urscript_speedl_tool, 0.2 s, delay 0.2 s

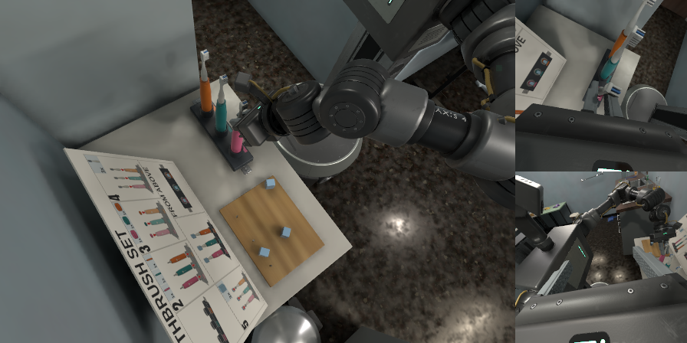R 76 212 689, 68 35 -64, -69 5 -72, 110. L 27 536 310, -45 81 38, 65 1 76, 12. Base. Camera 1500, 11 93 34, 99 -12 0

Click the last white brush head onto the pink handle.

speedl(in_tool([0.000, 0.000, 0.000, 0.00, 0.00, 0.00]), a=5) # right
rq_move(0) # right
speedl(in_tool([0.000, 0.000, 0.000, 0.00, 0.00, 0.00]), a=5) # left
rq_move(183) # left
set_base([0.000, 0.000, 0.00])
